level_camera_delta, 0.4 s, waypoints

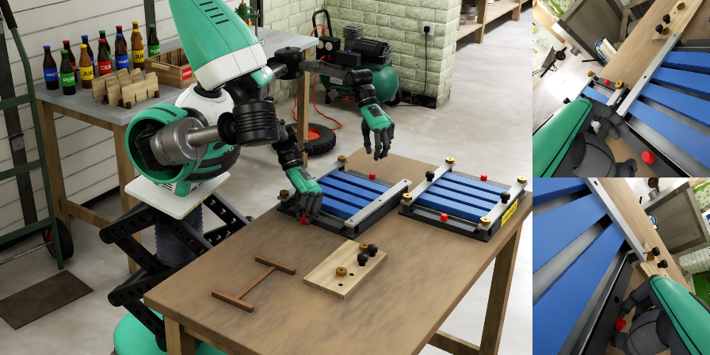R 97 923 1576, -18 96 -23, 77 0 -63, 5, tips 15 33 124, 16 61 125, 6 44 69, -9 40 61, -21 39 55. L 309 835 1802, 4 100 -6, -44 7 90, 34, tips 15 -22 124, 24 -71 125, 6 -71 125, -10 -40 66, -22 -39 60. Base. Camera 940, 0 45 89, 100 0 0

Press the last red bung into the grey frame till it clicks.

R500481501500500500495t500505499i500495499m500500496r500501497l500501498 L500500500500500500501t500500500i500500499m500500500r500500500l500500500 B500500500
